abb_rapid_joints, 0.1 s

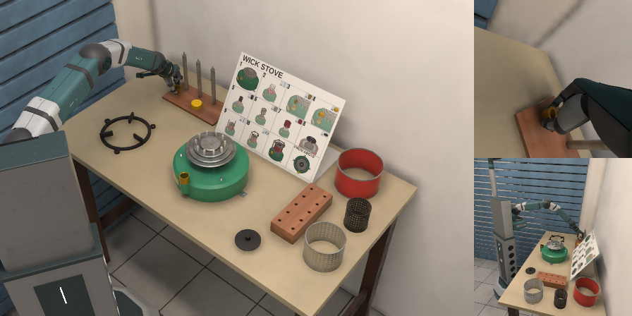R joints 45 71 59 10 -17, 594 -531 29, -7 -18 -98, 85 -52 4, 9, tips 15 30 125, 15 64 126, 7 43 74. Torso joints 667. Base. Camera -1193 -174 1427, 68 -23 -70, -32 -95 0
MoveAbsJ [45.2,70.5,59.0,10.0,-17.2], vmax, fine, tool0;
g_MoveTo 9.4;
Set_thumb [15.2,29.5,124.5];
Set_index [15.3,64.5,125.8];
Set_middle [6.7,43.4,73.8];
Set_torso [667.5];
Set_base [0.0,0.0,0.0];

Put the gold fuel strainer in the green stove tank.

g_MoveTo 0.0;
Set_thumb [15.2,32.9,123.0];
Set_index [15.3,60.1,124.2];
Set_middle [6.7,43.4,71.8];
